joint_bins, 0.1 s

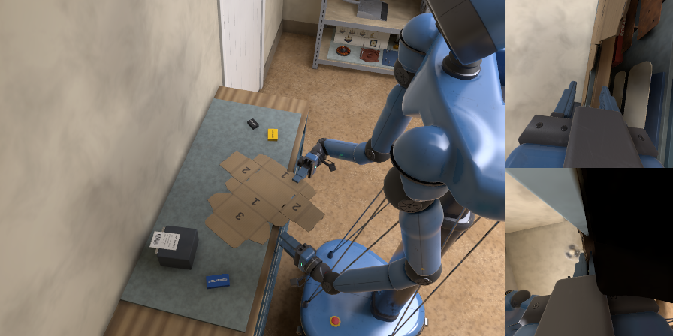R joints 39 -3 59 80 -104 -36, 365 -171 13, 37 93 0, 0 0 -100, 7. L joints 1 -27 77 134 -50 123, 355 101 15, 85 -53 0, 0 0 -100, 46. Torso joints 703. Base. Camera 280 836 1336, 16 -60 -78, -97 -26 0

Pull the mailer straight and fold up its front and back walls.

127 127 129 128 129 128 0 128 128 128 128 128 128 124 128 128 128 128
